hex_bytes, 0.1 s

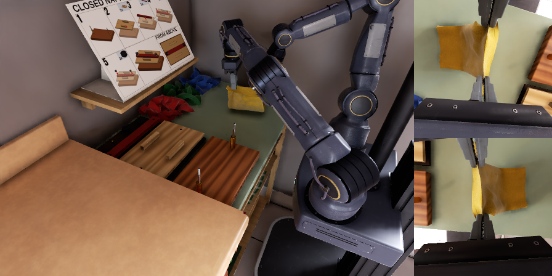R 225 519 990, -19 98 7, 32 0 95, 2. L 118 519 1025, 10 99 -3, -31 0 -95, 3. Base. Camera 680, 1 61 79, 100 -1 0

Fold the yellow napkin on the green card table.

7EB8197937FB82179AFBF83981279F8227DF7B0FCF800800800
